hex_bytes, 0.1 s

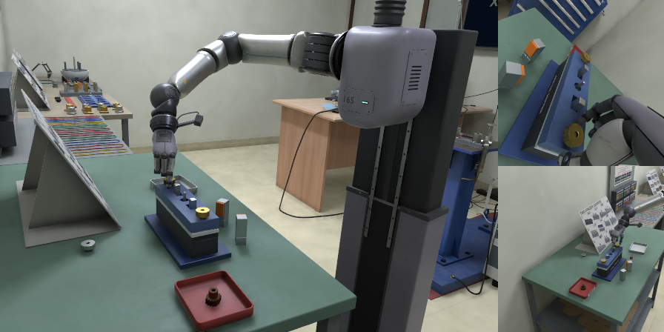R -170 330 886, 0 100 0, 14 0 -99, 26, tips 10 14 104, 13 67 105, 5 37 59, -8 34 53. Base. Camera 436, 2 31 95, 100 -5 0

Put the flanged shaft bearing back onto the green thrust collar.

80080079A7FE8037C8AF7800800800800800800800800800800800800800800800
